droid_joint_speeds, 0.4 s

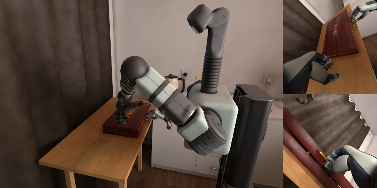R joints 142 108 -34 115 -74 -6 -127, 380 -386 49, 86 0 -50, 50 1 86, 0, tips 13 36 103, 18 46 104, 4 46 104, -10 48 102. L joints 132 0 51 103 24 -7 -31, 458 -85 155, -7 7 -100, -64 76 10, 26, tips 12 -20 104, 18 -59 106, 3 -59 105, -11 -59 102. Torso joints 720. Base. Camera 147 720 637, 24 -91 -34, -97 -25 1

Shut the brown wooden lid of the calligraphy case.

[-0.05, 0.13, 0.13, -0.07, 0.11, -0.10, 0.00, 1.00, 0.000, 0.000, 0.000, 0.000, 0.000, 0.000, 0.000, 0.000, 0.000, 0.000, 0.000, 0.000, 0.00, 0.00, 0.00, 0.00, 0.00, 0.00, 0.00, 0.67, 0.000, 0.000, 0.000, 0.000, 0.000, 0.000, 0.000, 0.000, 0.000, 0.000, 0.000, 0.000, 0.001, 0.000, 0.000, 0.000]
